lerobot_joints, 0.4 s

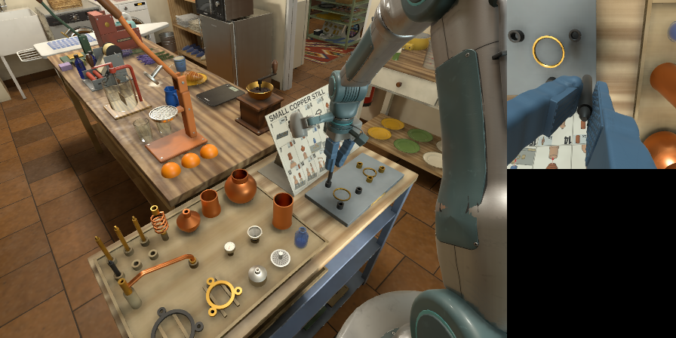R joints 45 37 103 1 41 -21, 420 -387 188, 0 1 -100, 42 91 1, 11. Torso joints 312. Base. Camera 148 234 738, 52 -55 -66, -74 -67 -3
{"j1.pos": 45.0, "j2.pos": 37.0, "j3.pos": 102.7, "j4.pos": 0.7, "j5.pos": 40.6, "j6.pos": -20.8, "grip.pos": 12, "t1.pos": 311.6, "forward.pos": 0.0, "left.pos": 0.0, "turn_left.pos": 0.0}

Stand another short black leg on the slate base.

{"j1.pos": 53.8, "j2.pos": 44.0, "j3.pos": 95.5, "j4.pos": 0.0, "j5.pos": 40.6, "j6.pos": -29.0, "grip.pos": 0, "t1.pos": 311.6, "forward.pos": 0.0, "left.pos": -0.2, "turn_left.pos": 0.0}
